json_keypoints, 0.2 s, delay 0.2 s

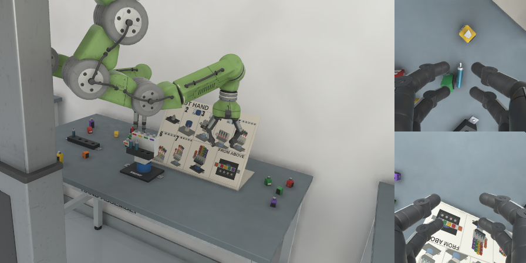R 407 -375 989, -1 0 -100, -51 86 0, 48, tips 19 -32 146, 18 32 147, -18 32 147, -18 -32 146. L 583 127 857, 0 0 -100, -80 -60 0, 26, tips 18 21 147, 18 -21 147, -18 -21 147, -18 21 147. Base. Camera -622 -840 1442, 82 45 -35, 51 -86 9
{"right": {"points": [407.6, -374.4, 1109.2, 424.3, -404.0, 989.2, 389.6, -345.6, 989.2], "thumb": [18.8, -31.9, 146.3], "index": [18.4, 32.1, 146.9], "middle": [-18.4, 31.9, 146.7], "ring": [-18.4, -31.5, 146.4]}, "left": {"points": [582.9, 127.5, 976.8, 564.3, 113.7, 856.8, 601.4, 141.2, 856.8], "thumb": [18.4, 21.0, 146.8], "index": [18.4, -21.2, 146.8], "middle": [-18.4, -21.1, 146.6], "ring": [-18.4, 21.1, 146.6]}, "base": [0.0, 0.0, 0.000]}

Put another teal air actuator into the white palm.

{"right": {"points": [405.3, -374.2, 1110.3, 422.0, -403.7, 990.3, 387.6, -345.6, 990.2], "thumb": [18.0, -31.4, 146.8], "index": [18.4, 32.0, 147.0], "middle": [-18.4, 31.8, 146.8], "ring": [-18.4, -30.9, 146.2]}, "left": {"points": [580.4, 129.1, 970.2, 561.8, 115.1, 850.2, 599.3, 142.9, 850.2], "thumb": [18.4, 21.7, 146.8], "index": [18.4, -21.7, 146.8], "middle": [-18.4, -21.4, 146.6], "ring": [-18.4, 21.2, 146.7]}, "base": [0.3, -0.1, 0.000]}
